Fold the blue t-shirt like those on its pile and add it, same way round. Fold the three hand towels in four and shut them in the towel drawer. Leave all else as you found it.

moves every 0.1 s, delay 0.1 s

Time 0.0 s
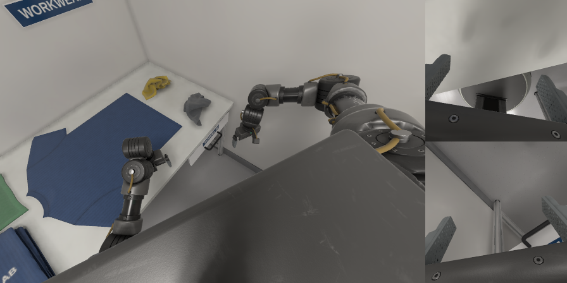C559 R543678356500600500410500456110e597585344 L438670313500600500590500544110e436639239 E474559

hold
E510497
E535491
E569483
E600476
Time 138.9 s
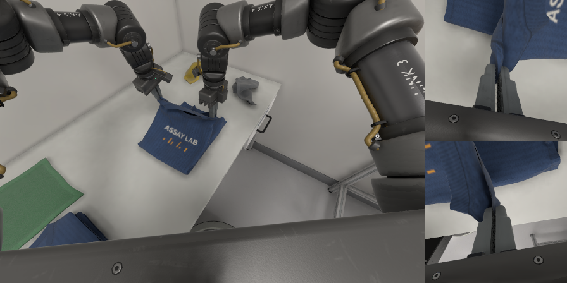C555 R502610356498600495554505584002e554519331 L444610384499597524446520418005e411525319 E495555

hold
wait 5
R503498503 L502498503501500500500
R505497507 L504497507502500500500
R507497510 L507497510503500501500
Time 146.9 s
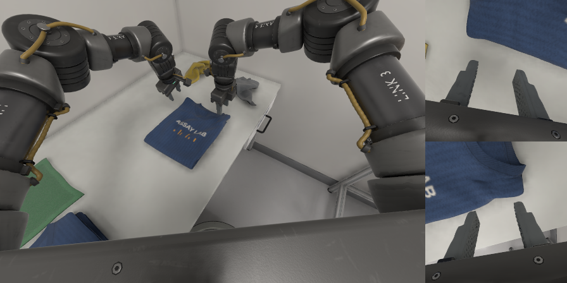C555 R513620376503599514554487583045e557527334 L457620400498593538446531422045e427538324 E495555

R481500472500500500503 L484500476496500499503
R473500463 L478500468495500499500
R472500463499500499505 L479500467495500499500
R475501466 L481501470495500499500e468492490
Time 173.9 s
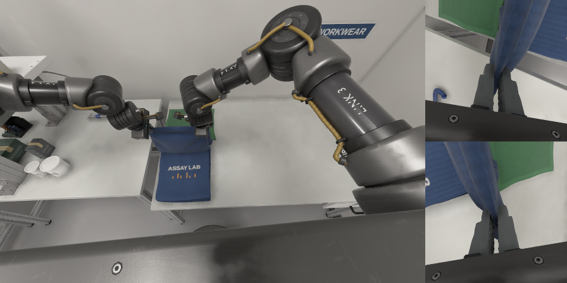C555 R490636360498588547497453588007e540537332 L433636358498588547504547412007e383546309 E495555

R500506491
hold
hold
hold
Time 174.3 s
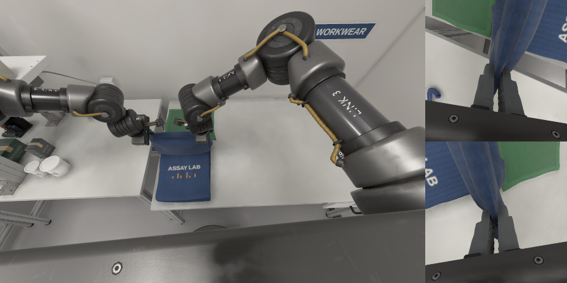C555 R490639357498588547497453588007e539539332 L433639355498588547504547412007e382548308 E495555

hold
hold
hold
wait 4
R501508490 L500508490
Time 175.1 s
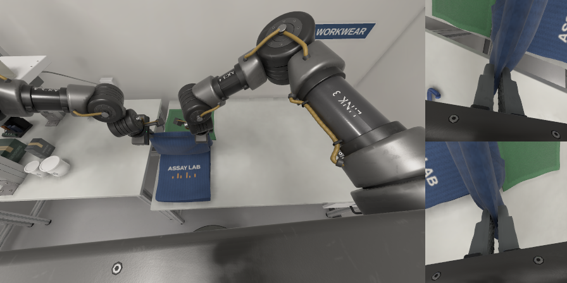C555 R490639357498589546497454588007e539539332 L433639355498588547504547412007e382548309 E495555

R502516480 L501516480
R502523473 L501523472
R502522473500500499500 L501522473
R502522473 L501522473499500500500
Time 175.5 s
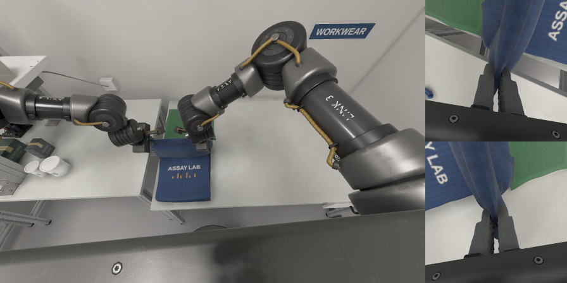C555 R491644350498589546497454588007e537543332 L434645348498588547504547412007e381552308 E495555

R502522474e495528500 L501522474
R502522475499500500500e498529500 L501521475
R502521475 L501521475
R502521476 L501521476
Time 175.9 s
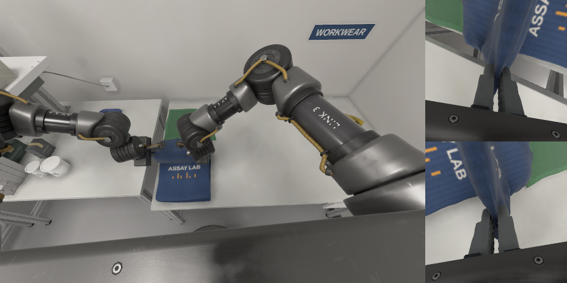C555 R491654339498589545497455589007e534554331 L434654337498589546503546411007e381560307 E495555

R502520476 L501521476
R501520477499500499500 L500521476499500500500e501516498
R501520477 L501520477498500499500
R502520478498500500500 L501519478
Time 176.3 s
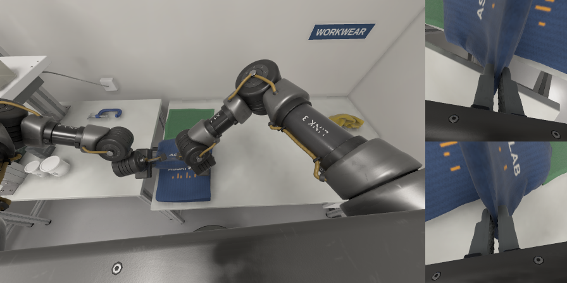C555 R492661332498589545497455589007e531560330 L435661329498589545503545411007e381566306 E495555

R502520478 L502520478498499500500
R502520478498500500500 L501519478
R502519479 L501519479498500500500
R502519480498500499500 L501519479
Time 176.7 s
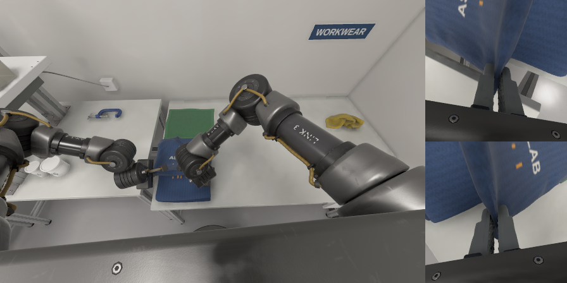C555 R492669324498590543497457590007e528567327 L435668321498590543504543410007e381572305 E495555

R501518480 L501519480498500500500
R501518480498499500500 L501519481
R502517481e499521493 L501517482498500500500
R502512488499500500500e502517496 L500511488
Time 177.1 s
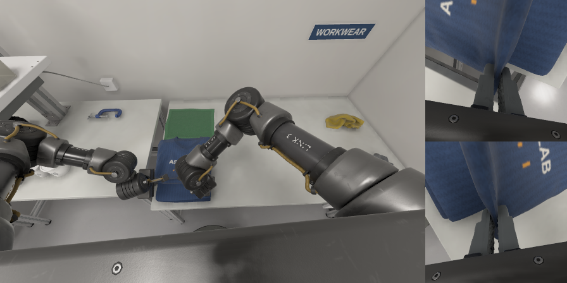C555 R492675316498591541496459591007e525574324 L436676314498591541504541409007e381580302 E495555

hold
hold
L500500500
hold
hold
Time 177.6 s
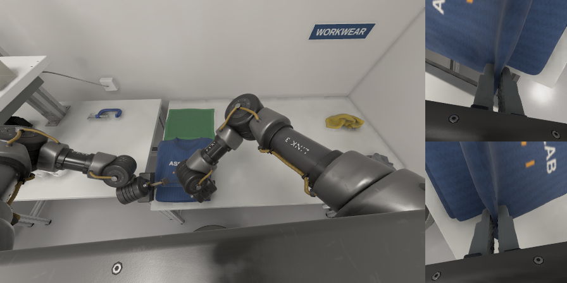C555 R492678314498591541497459591007e526578323 L436677312498591540504540409007e380582300 E495555

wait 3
R501503496 L500504495
R501507491499500500500 L501507491499500500500
R502511488498500500500 L501510488498499500500e502507498
R502511489 L501510489e502507498
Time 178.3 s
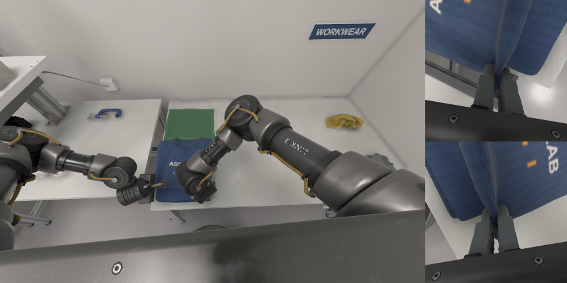C555 R493679313498592540497460591007e525579323 L436679310498592540503540408007e380583300 E495555

R502511491498499499500 L500511490498500500500e500508495
R501510492498499499500e505514497 L500511492498500500500e496511491
R500510492497500500500e509516498 L500510493498500500500e494511489
R501511492497500500500e511517498 L500511493497500500500e495512489
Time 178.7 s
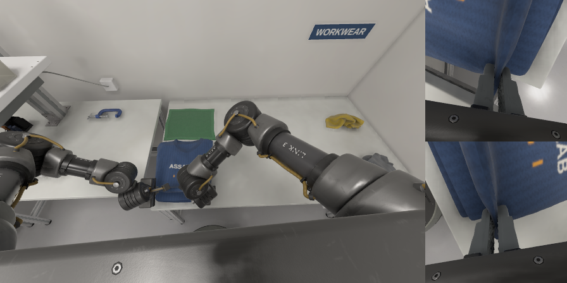C555 R493683309498593538496462593007e527585321 L436683306498593538504538407007e380588297 E495555

R501511494497500500500e508513498 L500510494497500500500e497509492
R501510495 L500510495e499506496
R500506497498500500500 Le500503498
L500503498499500500500
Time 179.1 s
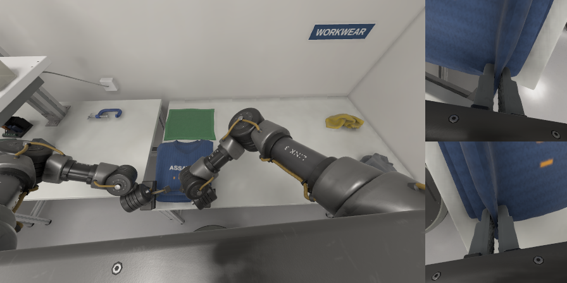C555 R493687307499594535496465594007e529589321 L436687305498594535504535406007e379590295 E495555

hold
hold
R501500500
R501500499500500500506 L500500499500500500505
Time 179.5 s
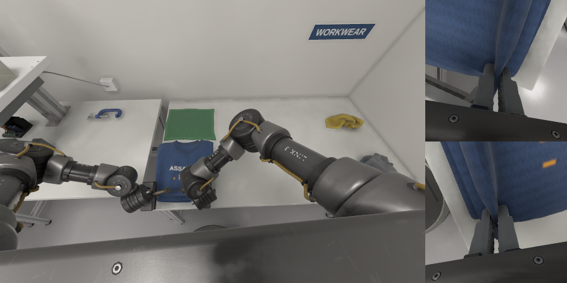C555 R493688307498594534496466594007e529589321 L436688304498594534504534406007e379591295 E495555

R501500496499500500500 L500500496499500500500
R501500494498499500516 L500500494498500500518
R500499493 L500499493
R500498493498500500512 L501498493498500500512
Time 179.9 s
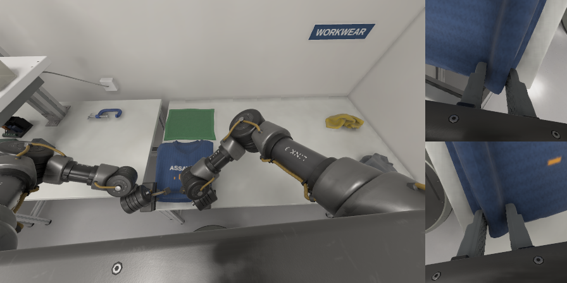C555 R493688305498594533496467594025e530589321 L436688303498594533504533406025e379591295 E495555

R500498492498500500500 L501498493498500500500
R500498492498500499513 L501498493497500500513
R501498493498500499500 L500498493
R501496492497500500500 L500496492497500500500
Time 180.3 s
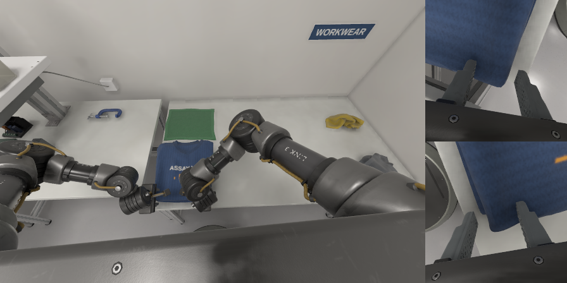C555 R493687303499595531496469595050e529589320 L436687300499595530504530405050e380591296 E495555

R501494490495500500500 L500494490495499499500
R501490489494500500500 L500490489494500499500
R502487490493500500500 L499487490493500500500
R505485494494500500500 L498484493494500500500
